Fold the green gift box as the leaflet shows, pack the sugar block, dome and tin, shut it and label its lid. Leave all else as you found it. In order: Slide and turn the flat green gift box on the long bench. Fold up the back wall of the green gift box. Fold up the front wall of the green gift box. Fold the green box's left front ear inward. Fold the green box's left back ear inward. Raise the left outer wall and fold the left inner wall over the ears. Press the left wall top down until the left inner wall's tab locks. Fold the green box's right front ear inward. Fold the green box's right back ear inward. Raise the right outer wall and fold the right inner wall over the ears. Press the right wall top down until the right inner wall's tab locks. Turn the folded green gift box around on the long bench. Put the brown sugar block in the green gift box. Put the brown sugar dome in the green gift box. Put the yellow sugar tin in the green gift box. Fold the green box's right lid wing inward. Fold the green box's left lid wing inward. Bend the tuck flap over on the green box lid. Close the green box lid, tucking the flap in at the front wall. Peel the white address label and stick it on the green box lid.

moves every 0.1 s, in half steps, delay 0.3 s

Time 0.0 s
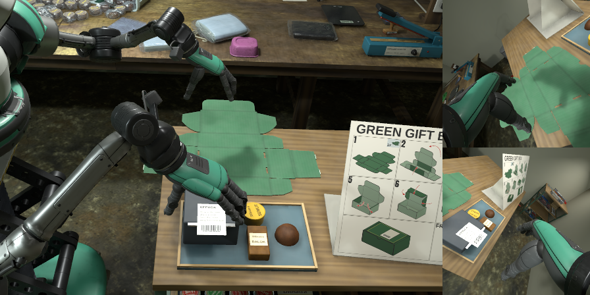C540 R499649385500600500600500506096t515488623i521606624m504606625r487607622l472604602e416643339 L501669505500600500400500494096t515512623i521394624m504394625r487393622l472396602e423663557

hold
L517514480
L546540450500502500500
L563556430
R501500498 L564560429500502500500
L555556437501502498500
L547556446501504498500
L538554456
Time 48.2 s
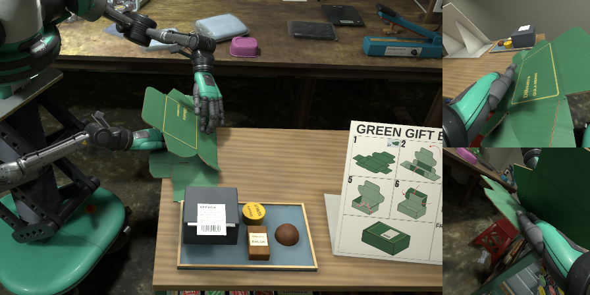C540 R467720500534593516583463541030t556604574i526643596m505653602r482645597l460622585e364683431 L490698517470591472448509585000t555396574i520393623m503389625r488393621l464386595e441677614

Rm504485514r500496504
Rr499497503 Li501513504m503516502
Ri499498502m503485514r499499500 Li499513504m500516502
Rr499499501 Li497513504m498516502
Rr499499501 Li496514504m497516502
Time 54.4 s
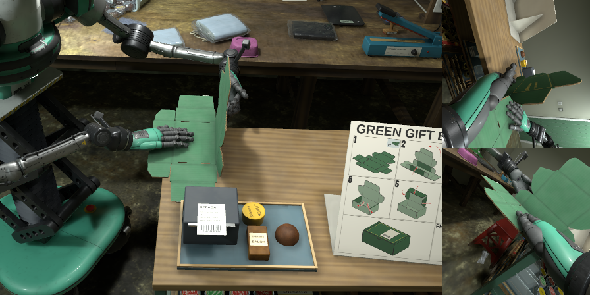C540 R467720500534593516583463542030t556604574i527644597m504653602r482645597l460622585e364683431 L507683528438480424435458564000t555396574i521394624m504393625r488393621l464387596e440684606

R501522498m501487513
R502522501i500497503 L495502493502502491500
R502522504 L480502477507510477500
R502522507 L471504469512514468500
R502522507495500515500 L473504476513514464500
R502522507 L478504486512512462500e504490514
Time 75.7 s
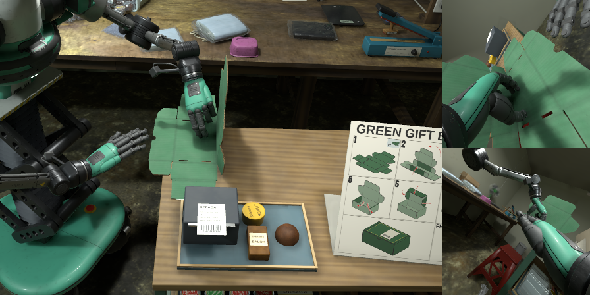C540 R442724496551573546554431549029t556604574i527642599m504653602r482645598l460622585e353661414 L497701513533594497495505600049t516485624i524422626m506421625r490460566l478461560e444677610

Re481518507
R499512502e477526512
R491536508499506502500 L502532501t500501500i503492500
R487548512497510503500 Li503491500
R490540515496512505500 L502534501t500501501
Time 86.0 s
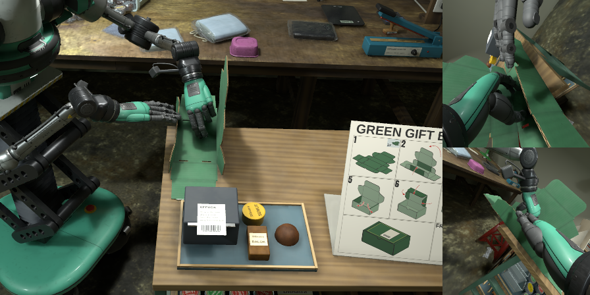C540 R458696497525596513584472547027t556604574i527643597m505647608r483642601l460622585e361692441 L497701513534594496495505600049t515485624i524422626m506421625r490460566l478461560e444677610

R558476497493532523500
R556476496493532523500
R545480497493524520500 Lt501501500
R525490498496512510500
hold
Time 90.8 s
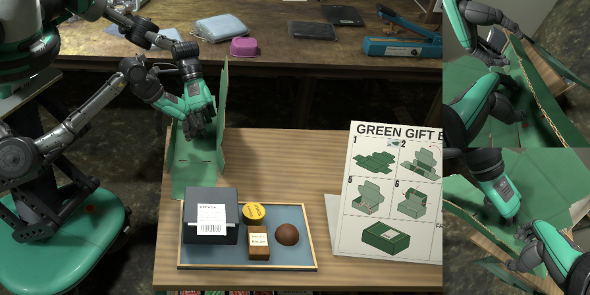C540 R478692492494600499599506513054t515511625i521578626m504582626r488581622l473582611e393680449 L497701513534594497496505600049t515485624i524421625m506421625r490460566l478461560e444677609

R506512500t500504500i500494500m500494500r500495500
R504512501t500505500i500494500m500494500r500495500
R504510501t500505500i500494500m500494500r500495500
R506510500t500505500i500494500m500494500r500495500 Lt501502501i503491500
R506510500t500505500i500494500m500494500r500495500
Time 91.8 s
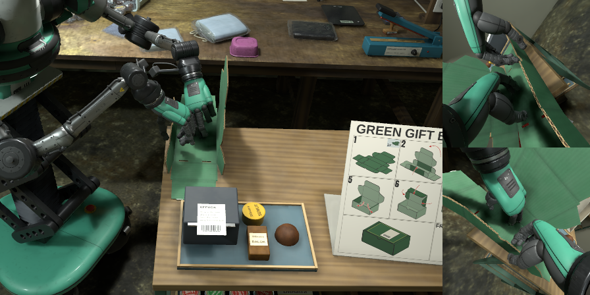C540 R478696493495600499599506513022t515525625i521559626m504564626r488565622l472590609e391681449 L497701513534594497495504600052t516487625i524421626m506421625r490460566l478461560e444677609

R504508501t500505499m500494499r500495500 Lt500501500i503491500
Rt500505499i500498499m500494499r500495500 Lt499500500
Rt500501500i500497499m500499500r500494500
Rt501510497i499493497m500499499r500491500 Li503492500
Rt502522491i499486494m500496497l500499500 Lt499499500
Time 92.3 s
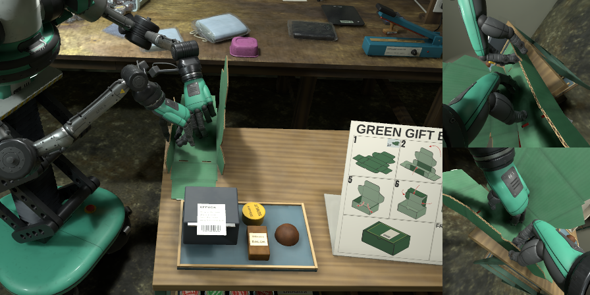C540 R478698494495600499599506513006t515532625i521552626m504555626r488557622l472590609e391682450 L497701513533594498495504600052t516487625i524420626m506421625r490460566l478461560e444677609

Rt504533484i498481491m500492495
Rl500498500
Ri494480490m501496498l500498501
Rt503529486i496478489r501495497l500497501 Lt499498500
Rl500498500
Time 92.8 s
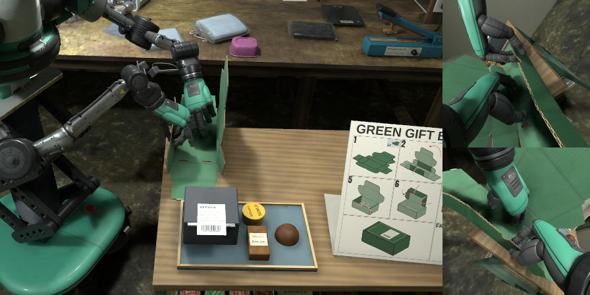C540 R478698493495600499599506512000t517536623i525549625m504549622r488547622l472589609e391682450 L497701513533594498495504600052t516487625i523420625m506421625r490460566l478461560e444677609

Rm500495498l501500500 Li504493501
R504508498 Lt499497500
R503514500 L503532503
R503520500 L503518505507500504500
R503526500 L501500508510498504500i503494501
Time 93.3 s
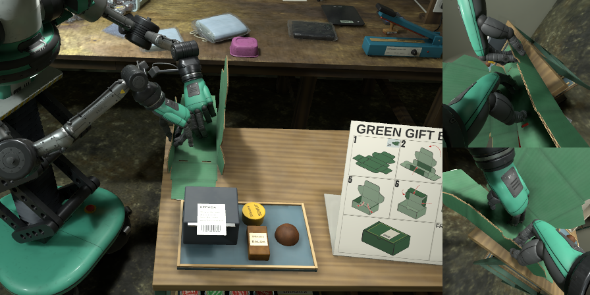C540 R478698494495600499599505513000t516537623i522550625m505549623r488546621l472586610e391682450 L497701513533594498495504600052t515487624i523420625m506421625r490460566l478461560e444677609

Rr501497499l500501500 L499476513510498504500i503495501
Rt504530485i497481490m500497498 L496452520507500501500t500501500i502498500
L494426534504500498500i499504500
L488418548i497506500
L480430557502500504500i497506500
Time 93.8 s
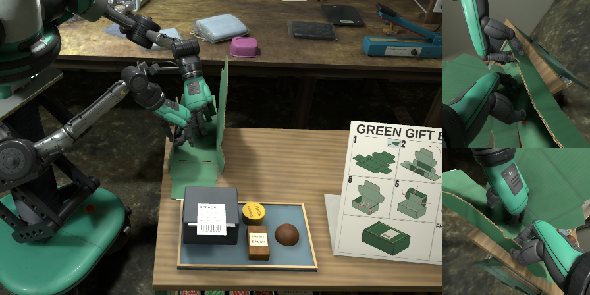C540 R479698494496600500599504513000t515537623i522549625m505548622r488546621l473588610e391682450 L496700515532595502494500600052t515484624i526414626m506421625r490460566l478461560e445676609

L472450563501500508500
L457466571501500514500i500501499
R498524499 L444476576501498520500
L438484568500496524500
L440488557499494526500e461472557
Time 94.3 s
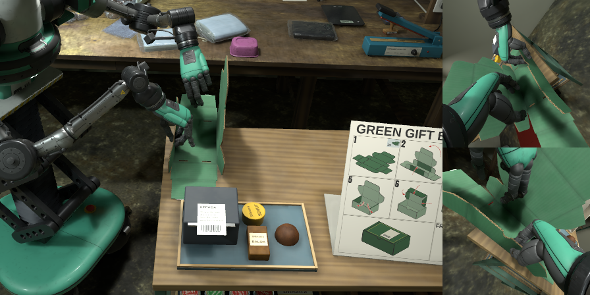C540 R479698494496600499599505513000t516537623i521549625m504548622r488546621l473588610e391682450 L491682527531595503494499600050t515485624i524420626m506421625r490460566l478461560e445668619

L448492545498482533500
L456494536499470541500
L460496531498464546500
L462496528498462546500
L461496527498462546500
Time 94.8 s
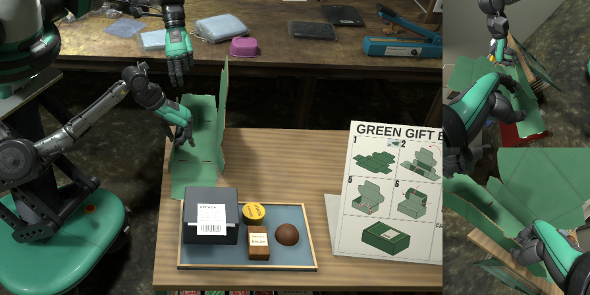C540 R479698494496600499599504513000t516537623i521550625m504548622r488546622l473588610e391682450 L476677543511599503488498599050t515485625i524420625m506421625r490460566l478461560e436660635

L462496525498462546500
L465498525496462544500
L466498524496462544500
L466500521499464544500
L467500519499464544500
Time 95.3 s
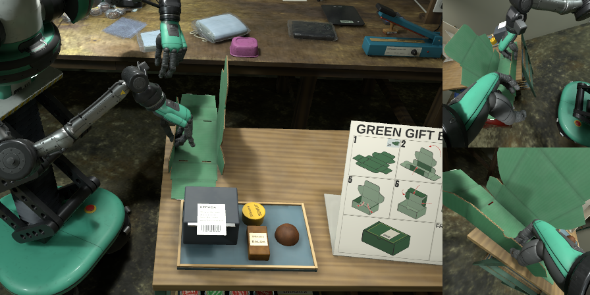C540 R479698494496600499599505513000t516537623i521550625m504548622r488546622l473588610e391682450 L463675551471596497458490590050t515485625i524420625m506421625r490460566l478461560e428658642

L471502518497464543500
L473502516496462544500
L473502513496462544500
L474504512496464544500
L477506509499464544500
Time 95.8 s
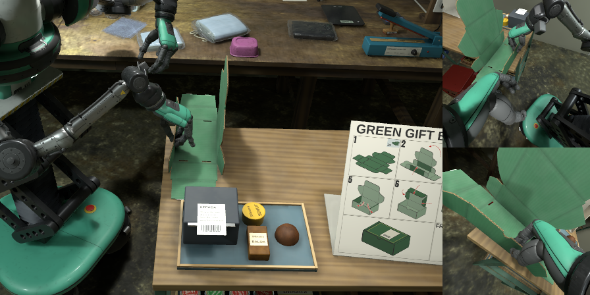C540 R479698494496600499599505513000t516537623i521550625m504548622r488546622l473588610e391682450 L453674556441578478437472572050t515485625i524420625m506421625r490460566l478461560e417667642

L481506507499466541500
L489502504499478526500
L497502500499492510500
hold
L504502498
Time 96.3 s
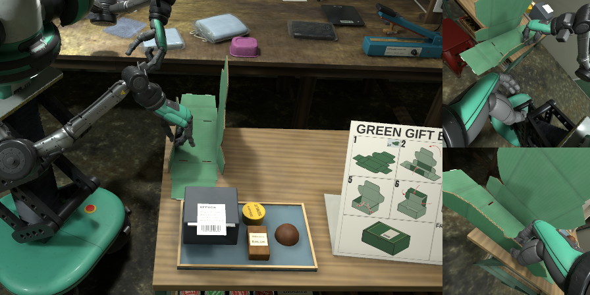C540 R479698494496600499599505513000t516537623i521550625m504548622r488546622l473588610e391682450 L445674558427550453431448551050t515485625i524420625m506421625r490460566l478461560e404675641

Lt501500500
Lt516494501i500489500m500495501r500500501
Lt542472493i501470496m500480502r500500517l500501506
Lt552449477i502449481m500457497r496473548l497492530
L503500500t535434460i502455477m499441482r493421545l487457543
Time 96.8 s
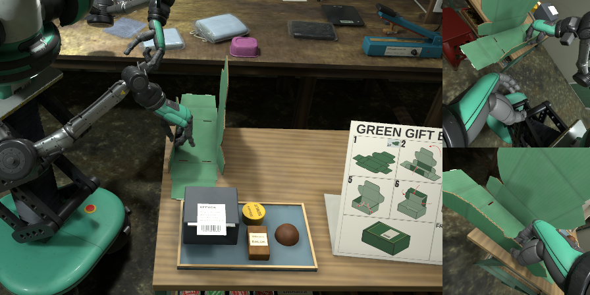C540 R479698494496600499599505513000t516537623i521550625m504548622r488546622l473588610e391682450 L445674558427547450432445549050t515485625i524420625m506421625r490460566l478461560e403675641

Lt502437456i501474483m498455481r493403513l480425522
Lt486460470i500490492m499477485r497426483l482431497
Lt486483489i500493492m499490491l495459482
Lt490495499m500493493r500490490l501489492
L503508497m500495495l502494494
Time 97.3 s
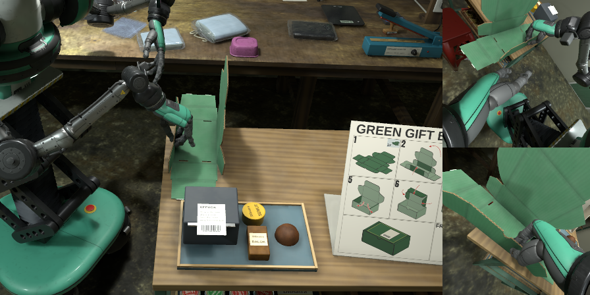C540 R479698494496600499599504513000t516537623i521550625m504548622r488546622l473588610e391682450 L445674558427547450432445549039t574415586i526364604m505359613r483388619l465420605e403675641

L509536487497502500500
R498526499 L517566478i500500501
L523564470496500499500t500499499i500500501
L527542465497500497500
L534520461
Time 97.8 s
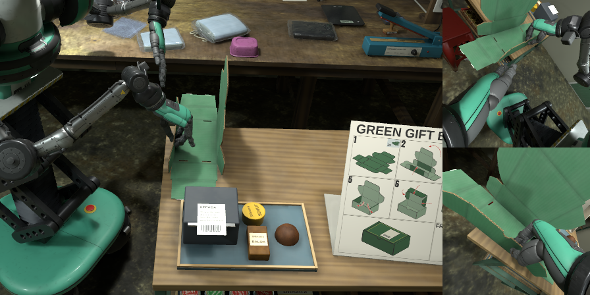C540 R479698494496600499599504513000t516537623i521550625m504549622r488546622l473588610e391682450 L445677557427546450432446550030t555397575i526357596m504347603r483356598l460378586e403676641

L540508460i500499499
L545502470t501500500
L550500482
L553500491t499500500
L552500492t497499500m500499499
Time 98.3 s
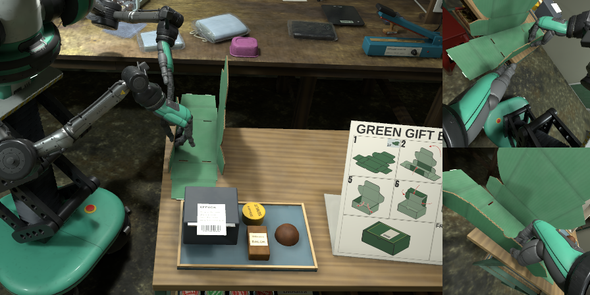C540 R479698494496600499599504513000t516537623i521549625m504548622r488546622l473588610e391682450 L452686548426546450432447552029t556396574i526357597m504347602r483355597l460377585e410676639

L548500481t496499500
L542500467t499500500i501498497m500499498
L528500455t502501500
L515502449i503496495
L502502446t501500500i504495495m500500501
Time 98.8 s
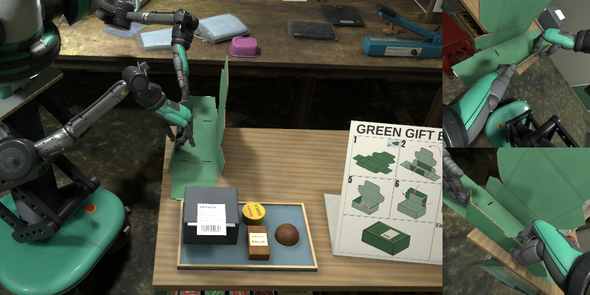C540 R479698494496600499599504513000t516538623i522550625m504549622r488547622l473588610e391682450 L464686544426546451433447552028t554395574i525359600m504347602r483355597l460377585e422674635

L492500448i503497497m500500501
L481500455i503499499
L475500462
L481502476i502501501
L492502491i501502502
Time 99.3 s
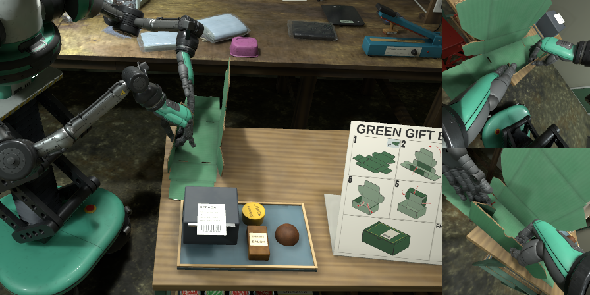C540 R479698494496600499599504513000t516538623i521550626m504549622r488546621l473588610e391682450 L467686532427546450432447551031t556396574i527354594m504346602r483355597l460377585e429677628

Li500502503
hold
Li499502503
Li499501501
hold
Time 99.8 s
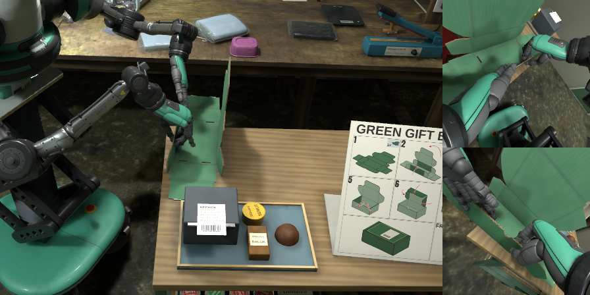C540 R479698494496600499599504513000t516538623i521550626m504549622r488546621l473588610e391682450 L463686527427546450432448551030t556396574i528355595m504347602r483355597l460377585e430678626

Li499500500
Li499501501
hold
L507500501
L528500516499504502500i499502502
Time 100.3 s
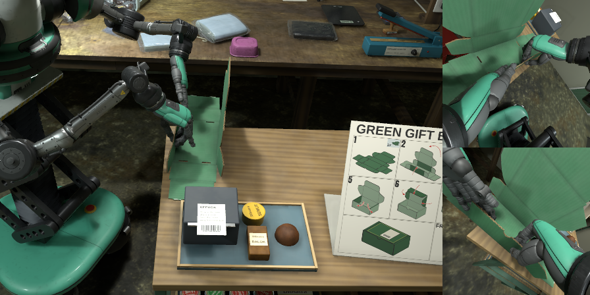C540 R479698494496600500599504513000t516538623i521550626m504549622r488546621l473588610e391682450 L463686527427546450432448551030t556396574i528355596m504347602r483355597l460377585e430678626

L546502535499508502500i499502502
L542502552500508500500
L526502565500504500500
L525502575494502500500i500499499
L538504581489504501500
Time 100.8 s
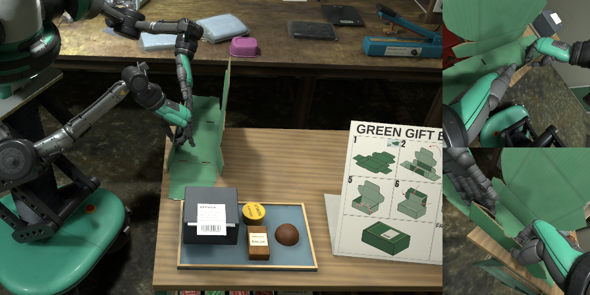C540 R479698494496600500599504513000t516538623i521550626m504549622r488546621l473588610e391682450 L468686530425545452434448553029t556396574i527357598m504347602r483355597l460377585e431677626

L564502585486506501500
L587502583483506501500
L598500567480506501500
L598502543480504501500
L590502506480504501500
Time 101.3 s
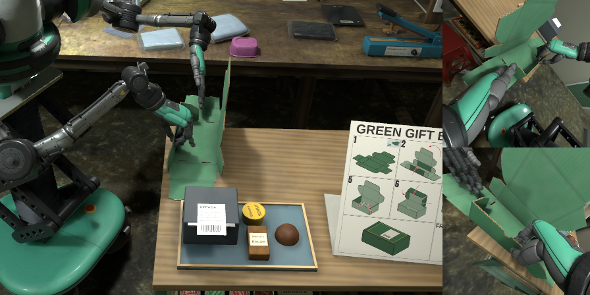C540 R479698494496600500599504513000t516538623i521550626m504549622r488546621l473588610e391682450 L478687550423542452436452559029t556396574i526357597m504347602r483355597l460377585e428674631

L572504478480504501500
L532504454486500501500
L493502447
L459502456501494498500
L441500473503492500500
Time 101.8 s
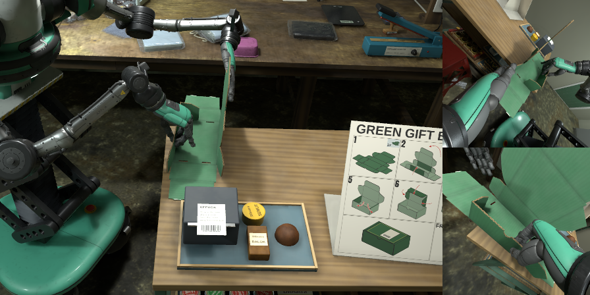C540 R479698494496600499599504513000t516538623i521550626m504549622r488546621l473588610e391682450 L500686558421532448439463570029t556396574i526357597m504347602r483355597l460377585e442673618

L436500482507490501500
L439498482510488501500
L446500477513488501500
L454502471516488503500
L460502457519488503500i501501501
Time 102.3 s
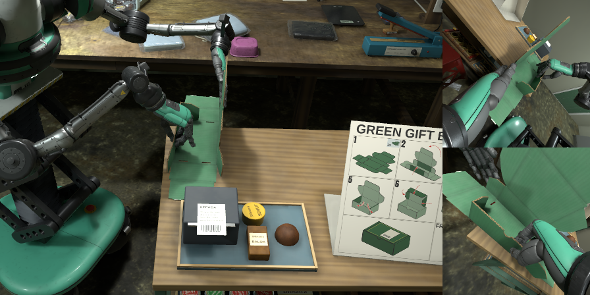C540 R479698494496600499599504513000t516538623i521550626m504549622r488546621l473588610e391682450 L491686549424532443435463566030t556396574i527356596m504346602r483355597l460377585e434678622

L463502444523490504500
L474502438523494504500
L485504434519498503500m502503503
R500526503 L495506429513504506500i504505507m503505506
L501508429509512508500i507507510m505506507
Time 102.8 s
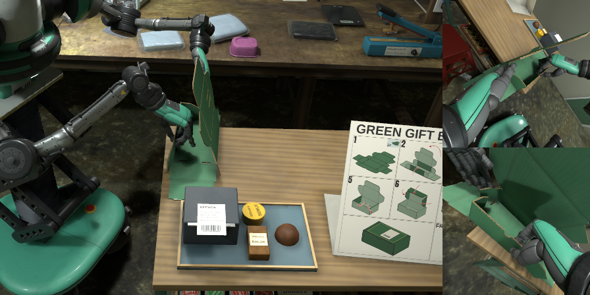C540 R479698494496600499599504513000t516538623i521550625m504549622r488546621l473588610e391682450 L480686541432541439427454550032t555396574i525354594m503344599r483355597l460377585e427677630

L512510434502520510500i507508511m505505507
L518512439496526510500i510509513m510506508
L509512453i512510515m511507509
Li513512517m512508510
Li514513518m505505506
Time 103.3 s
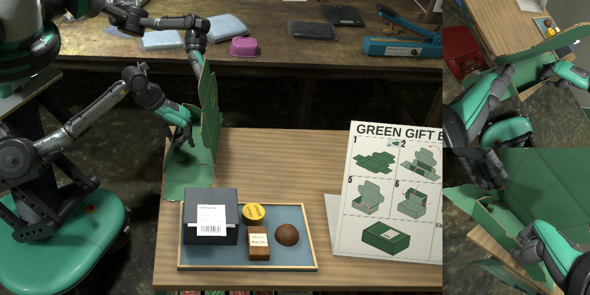C540 R479698493496600499599505512000t515537623i521550625m504548622r488544621l473588610e391682450 L482685529438551440422449536036t555396574i517348584m497341594r483355597l460377585e435675624

Li509509508m498500500
Li503504503
Li496497497m497498497
L504502501500502500500i494493494m498498498
Lm499499499
